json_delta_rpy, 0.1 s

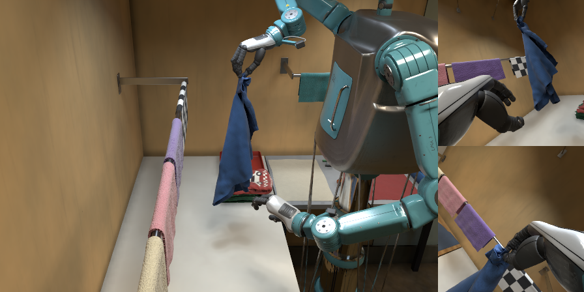R 394 -40 642, 35 12 -93, 88 29 37, 0, tips 15 42 123, 21 56 125, 4 54 123. L 325 189 298, 35 -68 -65, -72 26 -65, 37, tips 15 -21 124, 21 -73 126, 4 -73 125. Base. Camera 453 1142 986, 1 -89 -45, -100 -1 0

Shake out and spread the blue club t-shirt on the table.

{"right": {"position": {"x": 0.0, "y": -1.1, "z": 3.1}, "rotation": {"roll": 0.0, "pitch": -0.5, "yaw": 2.5}}, "left": {"position": {"x": 0.0, "y": -0.5, "z": -1.6}, "rotation": {"roll": -2.0, "pitch": 1.0, "yaw": 1.5}}}
